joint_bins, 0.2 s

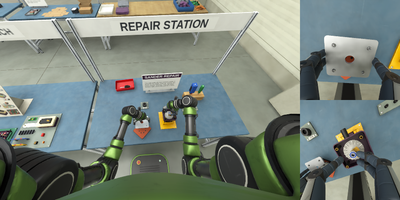R joints 8 -6 115 44 -93 110, 456 -183 175, 8 7 -99, -34 -94 -9, 31, tips 0 -24 146, 12 23 146, -12 24 147. L joints -17 -3 94 39 -79 105, 429 42 66, 0 -1 -100, 2 -100 1, 108, tips 0 62 146, 12 -63 147, -12 -63 148. Torso joints 813. Base. Head -4 58. Camera 102 -5 944, 53 -4 -85, -7 -100 0

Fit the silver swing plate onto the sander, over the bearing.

143 115 131 155 150 118 61 128 128 128 128 128 128 128 128 128 128 128 128 128 128 128 188 128 128 128 128 128 128 128 128 128 128 128 128 128 128 128
